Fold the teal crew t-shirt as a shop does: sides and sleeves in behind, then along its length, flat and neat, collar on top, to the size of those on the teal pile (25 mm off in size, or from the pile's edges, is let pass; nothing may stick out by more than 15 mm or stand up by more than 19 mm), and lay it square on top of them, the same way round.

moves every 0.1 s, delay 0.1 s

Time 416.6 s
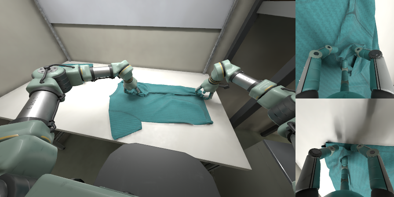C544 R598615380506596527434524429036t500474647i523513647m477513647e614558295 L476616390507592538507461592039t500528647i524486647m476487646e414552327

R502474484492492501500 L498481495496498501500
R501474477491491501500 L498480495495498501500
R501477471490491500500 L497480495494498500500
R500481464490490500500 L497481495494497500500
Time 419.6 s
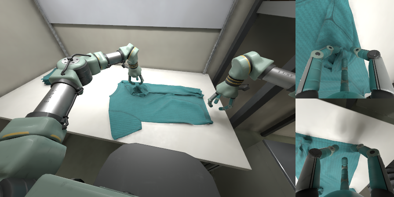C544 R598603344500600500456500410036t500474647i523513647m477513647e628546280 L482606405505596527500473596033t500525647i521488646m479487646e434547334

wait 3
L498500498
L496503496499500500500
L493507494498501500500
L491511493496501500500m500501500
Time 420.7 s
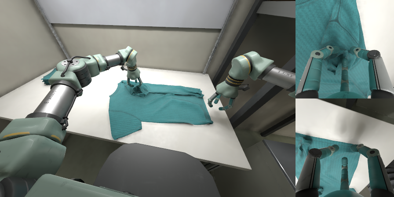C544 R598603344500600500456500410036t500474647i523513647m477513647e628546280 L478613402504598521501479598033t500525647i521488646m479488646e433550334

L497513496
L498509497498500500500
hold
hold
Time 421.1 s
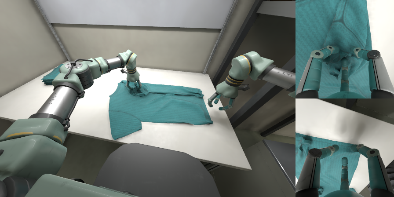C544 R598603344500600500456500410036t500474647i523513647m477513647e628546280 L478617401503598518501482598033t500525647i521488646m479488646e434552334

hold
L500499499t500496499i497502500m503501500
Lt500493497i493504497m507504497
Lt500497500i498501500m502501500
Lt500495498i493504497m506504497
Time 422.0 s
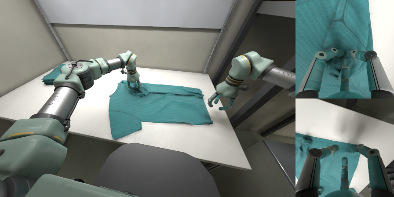C544 R598603344500600500456500410036t500474647i523513647m477513647e628546280 L478617401504598518501482598003t500510642i508497641m492496641e434552334

Lt500484491i479511485m521511485
L500499499t500480487i475513480m525513480
Lt500479487i474514479m526514479
L500500499t500479486i474514478m526514478
Lt500479486i473514478
Lm527515478
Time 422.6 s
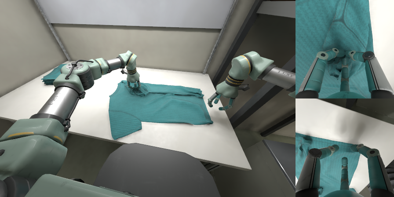C544 R598603344500600500456500410036t500474647i523513647m477513647e628546280 L478618401504598517501482598002t500510643i508496641m492496641e434552334

L499499498
L499500498
hold
Lt500478485m527515477
hold
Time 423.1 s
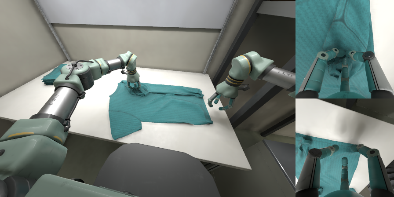C544 R598603344500600500456500410036t500474647i523513647m477513647e628546280 L478618401504598518501482598002t500510643i508497642m492496642e434553334

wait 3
L499496498499500500500
L499492496
L498488493497500501500
L497485488496500501500
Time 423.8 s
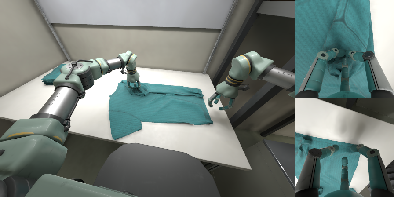C544 R598603344500600500456500410036t500474647i523513647m477513647e628546280 L478616401503599516501484599002t500510643i508497642m492496642e434551334

L495485484495500501500
L494486480495500501500
L493489477495499501500
L493493476495499501500
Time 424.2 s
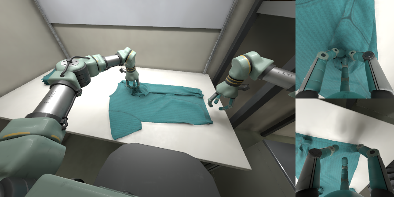C544 R598603344500600500456500410036t500474647i523513647m477513647e628546280 L476612395502599511501489599002t500510643i508497642m492496642e431548333

L495495479496500501500
L496497484497500501500
L498499490
R499499499 Li473514477
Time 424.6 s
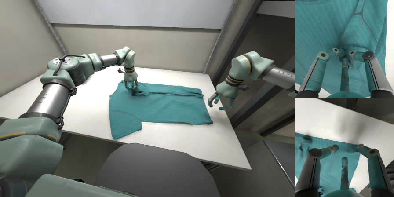C544 R598603344500600500456500410036t500474647i523513647m477513647e629546280 L475611389501600507501493600002t500510643i508497642m492496642e427546332

hold
L499499498
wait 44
L499499497
L499499493499500500500
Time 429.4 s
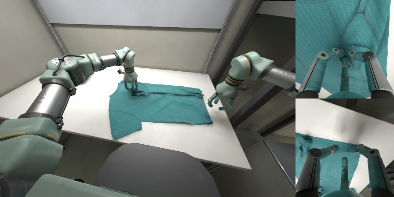C544 R598603344500600500456500410036t500474647i523513647m477513647e628546280 L475611389501600507501493600002t500510643i508497642m492496642e427546332

L498500488498500500500
L498502484497500500500
L497504482497500500500
L498506481497500500500
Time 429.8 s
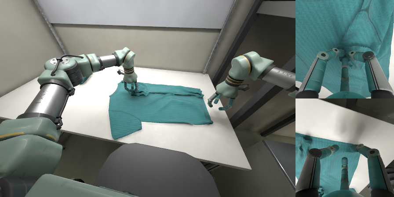C544 R598603344500600500456500410036t500474647i523513647m477513647e628546280 L474612385501600504501496600002t500510643i508497642m492496642e425547331

L498507482497500501500
L498508484497500501500
L498507487497500500500
L499506491
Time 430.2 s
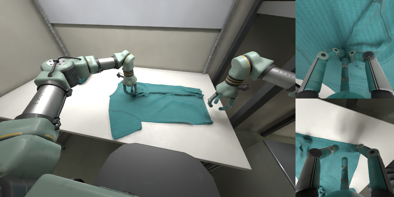C544 R598603344500600500456500410036t500474647i523513647m477513647e628546280 L474615379500600501501499600002t500510643i508497642m492496642e422548331

L499503495499500500500
hold
hold
hold
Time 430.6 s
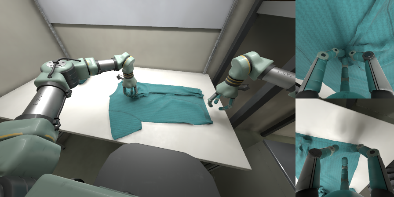C544 R598603344500600500456500410036t500474647i523513647m477513647e628546280 L474616378500600500501500600002t500510643i508497642m492496642e422548331

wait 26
L499500497
L499503495
L498505493
L498505493t500479486m527515477
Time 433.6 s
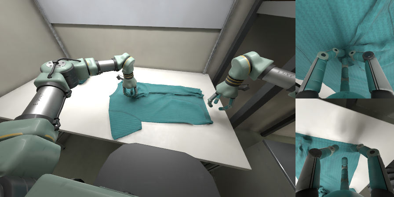C544 R598603344500600500456500410036t500474647i523513647m477513647e628546280 L474617377500600500501500600002t500509643i508497642m492496642e421549330

L498503495t500486492i481510486m519510486
Lt500502500i498500499m502500499
Lt500513503i511492504m489493504
Lt500515504i514490505m487491505
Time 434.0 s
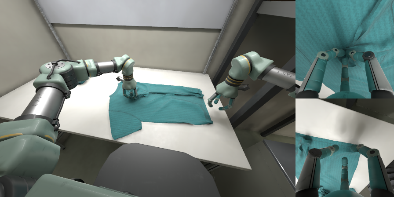C544 R598603344500600500456500410036t500474647i523513647m477513647e629546280 L473618376500600500501500600007t500513643i509496643m490495643e420550330

Lt500514504i515490505m486491505
Lt500505502i507496502m493496502
Li501499500m498499500
hold
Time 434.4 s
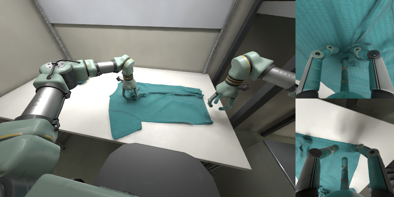C544 R598603344500600500456500410036t500474647i523513647m477513647e628546280 L473618376500600500501500600033t500525647i521488647m479488647e420550330

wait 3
Rt500498500i502501500m499501500 L500497499t500501499i502499500m499499500
R499499498 L500495499500499500500
R498499496m499501500 L499489497500497500500
R498499494 L499484495500494500500t500501500m499500500
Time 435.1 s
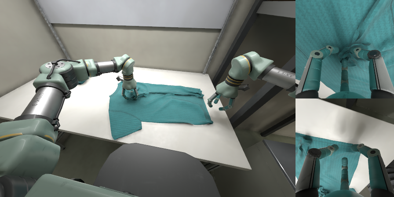C544 R598603343500600500456500410040t500472647i524514647m476514647e629546280 L473617376500600500499500600036t500525646i523487647m478487647e420549330

R497499493 L498478489500492500500
R496499492 L497475484501490500500
R495500490 L496474476500489500500
R495500489500499500500 L494474470500487500500
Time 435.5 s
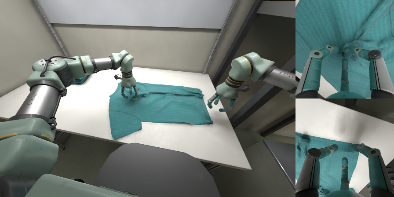C544 R597604341500600500456500410040t500472647i524514647m476514647e630546278 L472609371500600500488500599036t500526646i523487647m477487647e417545329

R495500489 L494475463500487500500
R495500489 L492478457500487500500
R495500489 L492482452500487500500
R495501489 L491485448499487500500
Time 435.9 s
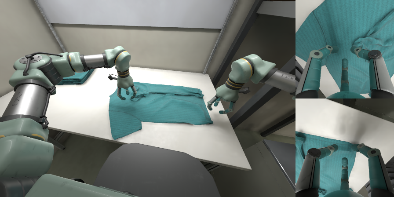C544 R596604338500600500457500410040t500472647i524514647m476514647e631547277 L471603359500600501475499597036t500526646i523487647m477487647e409542325

R495501489 L491488445499486500500
R495501489 L490491443499486500500e478498487
R495500489 L490494441499486500500
R495500489 L490497441500487500500
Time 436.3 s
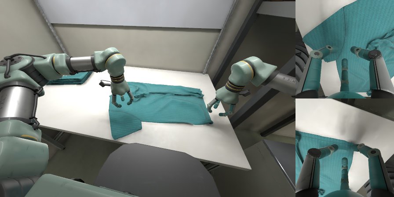C544 R594605335500600500457500410040t500472647i524514647m476514647e632548275 L468600341500600501460499591036t500526646i523487647m477487647e401541320

R495501488 L490500442500487500500
R495501489 L490503443499487500500
R495500489 L491505448499487500500
R496500491 L492506454499488500500
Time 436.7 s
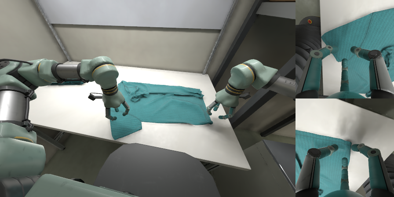C544 R593606332500600500457500410040t500472647i524514647m476514647e633548274 L465601322500600501446499584036t500526646i523487647m477487647e395544316

R497500492 L493506463499490500500
R497500493 L494505471499492500500
R498499495 L496504480
R498499496 L498503487500497500500
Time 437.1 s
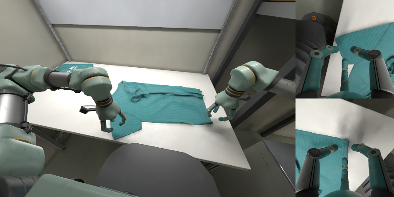C544 R592606329500600500457500410040t500472647i524514647m476514647e634549273 L463603311500600500438500578036t500526646i523487647m477487647e393546315

L499501493500498500500
hold
hold
hold
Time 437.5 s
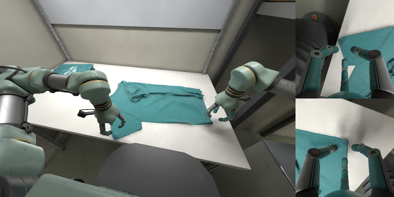C544 R591606329500600500457500410040t500472647i524514647m476514647e634549273 L463604310500600500437500577036t500526646i523487647m477487647e393547315

R500500499i499500500 L500501498499500500500
R500502499500499500500 L500503497498499500500
R500507499500498500500 L499508496496499501500
R500511499500497500500 L499512495495498502500
R500515499500497500500 L499516494493497502500
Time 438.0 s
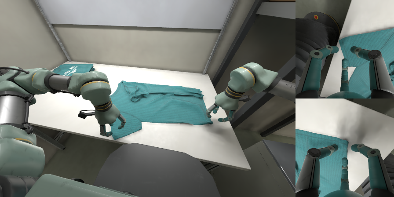C544 R592609329500600500459500409040t500472647i524514647m476514647e634550273 L462607309499600496435502576036t500526646i523487647m477487647e393549316

R500517500500497500500t500501500i500499500 L500518494493496502500
R500518500500497500500 L500520495492496502500
R500518499500497500500 L499521496492497503500
R500517499501497500500 L499522497492497503500
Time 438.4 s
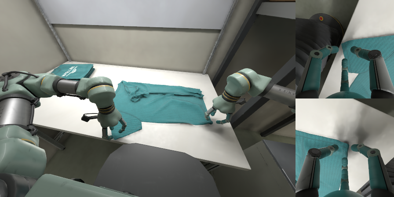C544 R592615329500600500462499407039t500473647i524513647m476514647e634553273 L462614307496599486432507573036t500526646i523487647m477487647e394553317

R500515499501497500500 L499520497493497502500e503511502
R500511499 L500516498495498501500
R500507499500498500500 L500511499497498501500
hold
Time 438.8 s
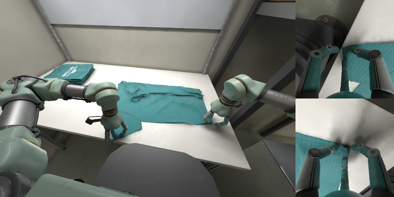C544 R592620329500600500464500407039t500473647i524513647m476514647e634556273 L462619307495598480430511571036t500526646i523487647m477487647e395557317

L500502499
hold
R499499499
hold
hold
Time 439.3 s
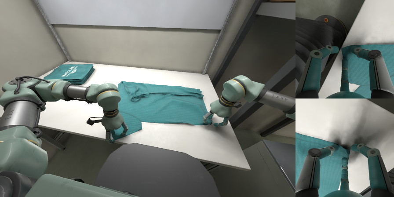C544 R592620329500600500465500406039t500473647i524513647m476514647e634556273 L462620307495598480430510570036t500526646i523487647m477487647e395558317

R500499499i499500500m501499500
R500501499 L500500499
R500502499 L500501499
R500503499 L500502499
R500503499t500503499i497498499m503499499 L499503499t500498500i496502499m504502499
R500503499t500508497i490494496m510495496 L499503499t500492498i490506496m511506496
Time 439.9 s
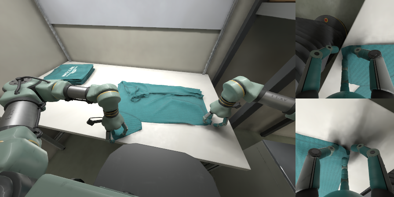C544 R592621329500600500465500406037t500473647i523513647m477513646e634557273 L462621307495598480430510570035t500525646i522487647m478487646e396558317

R500503499t500514495i483490492m516491493 L499503499499500500500t500487495i483510492m516509492
Rt500513495i483490492m516491493 Lt500489496m514508493
Rt500508497i491495496m509495496 Lt500496499i494503498m506503498
R499500499t500501501i499500501m502499501 Lt500501502i502499503m498499503
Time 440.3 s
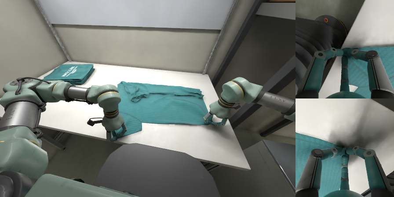C544 R592622329500600500465500406007t500487642i509504641m490505641e634557273 L462622307495598479430511570006t500513642i508495640m492496640e395559317

R499500499t500498502i502502502m499501502 L500500499t500503503i504497504m496498504
R499501499t500497503i503503503m497502503 L500501499t500503502i504498503m496498503
R500502499i503502503 L500503500t500503502i503498502m497498502
Rt500497502i503502502m496503503 Lm497498502
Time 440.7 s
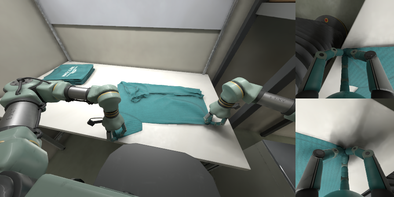C544 R592622330500600500465500406010t500486644i511506644m490506643e634557273 L462622307495598480430511570011t500514643i512493644m489494643e396559318

Ri502502502 L500502500t500504502i502499501
Rt500496502i502501501m496503503 L500501499i502499501m496498502
Ri502501501m495503503 Li502499501
Rt500494502i504502501m494504503 Lt500506503i503498501m494497503
Rt500492503i506503502m492505504 L500502499t500508503i504497501m492496503
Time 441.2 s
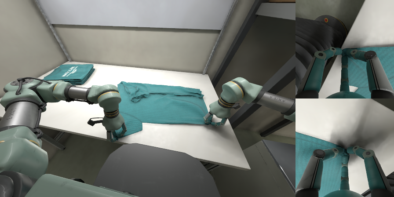C544 R592622330500600500465500406014t500484644i514508645m489507643e634557273 L462622307495598480430511570015t500514644i515491646m489493644e396559318

R500502499i506503502m491505504 Li505497501m492496503
Rt500493503i506503502m491505504 Lt500510503m491495503
Rt500494502i505503501m490505503 L500502500t500510503m490495503
Rt500496502i503502501m492504504 Lt500508504i499501500m492496504
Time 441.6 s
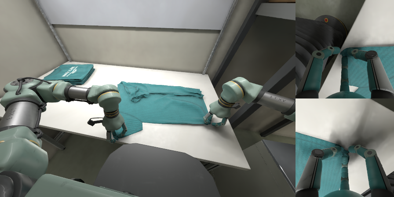C544 R592622330500600501465500406023t500480646i518510646m485509645e634557274 L462622307495598480430511570022t500517644i519488647m485491644e396559318

R499503499m493504504 Lt500503502i496503498m499500501
R499502499t500502500i496498499m500500501 L499502500t500496499i489506495m507504497
Rt500507497i489494495m507496497 L499502500t500491496i484509491m514508493
Rt500511495i485491492m512493494 Li487507494m512507494
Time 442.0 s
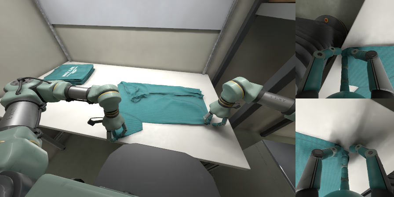C544 R592622330500600500465500406020t500481646i516509645m486508644e634557273 L462622307495598480430511570009t500514643i510494642m490494642e396559318

Rt500508497i490494495m508495496 Lt500496499i495503498m506504498
Rt500502500i498499500m502499500 Lt500501502i500499501m501500501
R500500498t500499501i502502502m498501502 L500500498t500503503i502498502m499499502
R500501498t500498502i503502503m497502503 Li503498502m498498502
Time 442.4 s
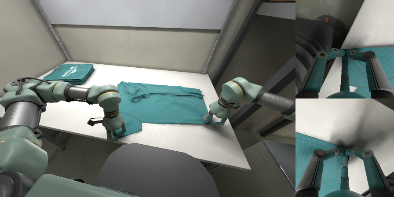C544 R592622330500600500465500406007t500487644i509505643m490505642e634557273 L462622307495598479430511570004t500511643i509495642m492496643e395559317

Ri503502502 L500502499t500503502i503498502m497498502
R500502499t500498502i503502502m497502503 Lt500504502i503498502m497498502
Lm496498502
R500503499i502501501m496502502 Lt500505503i502498502
Rt500496501i502501501m495503502 Lt500506503i502498502m494497503
Rt500499501i500500501m498502502 Lt500504502i501499500m497498502
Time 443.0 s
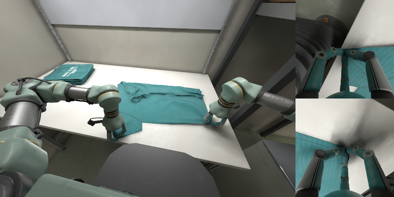C544 R592622330500600501465500406012t500486645i513508645m490506643e634557274 L462622307495598480430511570010t500512643i514492646m491495643e396559318

R500502499t500502500i495497498m502499500 L500502499t500501501i495503498m502501500
Rt500506498i491494495m507496497 Lt500497500i491506495m506503498
Rt500508497i489493494m509495496 L500501499t500497499i491506495m506504497
Rt500512493i485491490m515492491 Lt500492497i487508492m512507493
R500502498t500512494 L500501498t500490495i484508490m515509490
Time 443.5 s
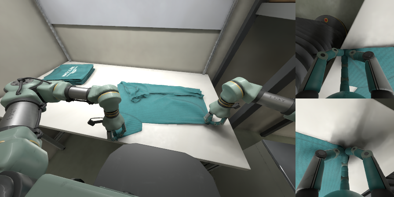C544 R592622330500600500465500406004t500489644i508504643m492504643e634557273 L462622307495598480430511570002t500509643i509496643m493496643e396559318

Rt500518489i478488483m522488484 L500502498t500483490i477512482m522513482
Rt500521487i474486479m525486480 Lt500482489i476512481m524514481
Li477512482m523513481
R500502498 Lt500484490i478511483m522513482
Rt500523484i472485476m527485477 Lt500480486i473513477m527516476
Ri472484475m528485476 Lt500479485i472514476m528517474
hold
L499502499t500479485
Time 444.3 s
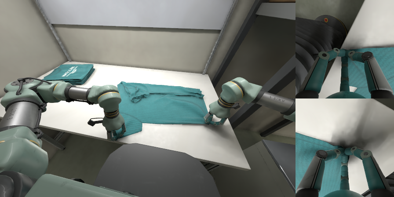C544 R591622330500600500465500406002t500490644i508504643m493504642e634557273 L462622307495598480430511570000t500506642i507500642m495497643e396559318

hold
Lt500480486
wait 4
R500500498 L500499499500500499500
R500497497 L500496500
R500490496 L500490502
R500483495 L501483504
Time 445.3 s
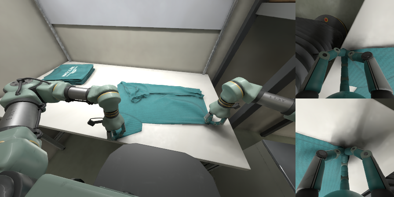C544 R592622329500600500465500406002t500490644i508504643m493503642e634557273 L462622307496598479430512570000t500507642i507500642m496497643e395559317

R500476494 L501476507i472512476
R500473494 L502473508
R500472495 L502471511
R501472496 L502471511
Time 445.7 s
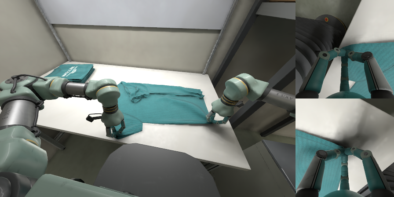C544 R592615328500600500465500406002t500490644i508504643m493503642e635553272 L463615310496598480430512570000t500507642i507500642m496497643e395554317

R501473496 L502471513
R500474496 L502472513
R500476496 L502474512
R500479497 L502478511
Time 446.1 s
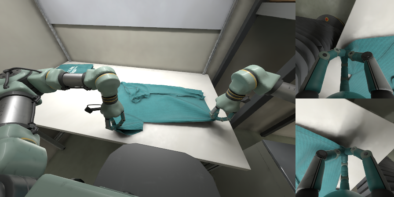C544 R592606327500600500465500406002t500490644i508504643m493503642e635548271 L463605314496598480430512570000t500507642i507500642m496497643e396548318

R500484498499500500500 L501483509
R500489499 L501489506
L500493503
hold
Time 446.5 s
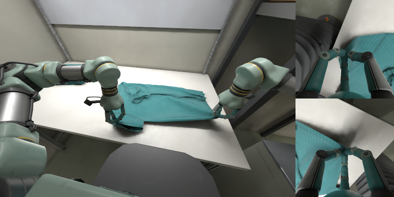C544 R592601326500600499465499406002t500490644i508504643m493503642e635546271 L464600317496598479430512570000t500507642i507500642m496497643e397545318

L500498499
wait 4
L500500499
hold
hold
